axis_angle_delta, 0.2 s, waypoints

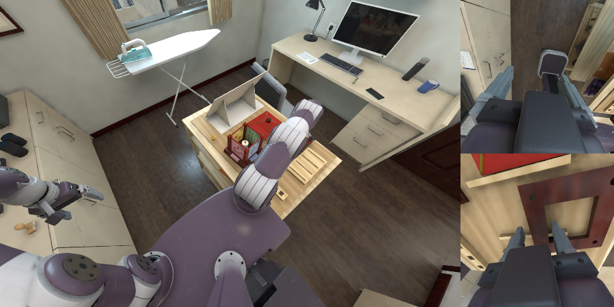R 187 -669 57, -1 13 -99, 4 -99 -13, 56. L 392 290 302, 0 0 -100, 0 -100 0, 94. Base. Head -38 60. Camera -6 -43 851, 39 -31 -87, -61 -79 0

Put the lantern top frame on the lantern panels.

right position: -0.1 0.0 -1.5; rotation: -0.79 -0.60 -0.10 0.3
left position: 0.0 0.0 0.0
base: 0.0 0.0 0.0
head: 0.1 0.0
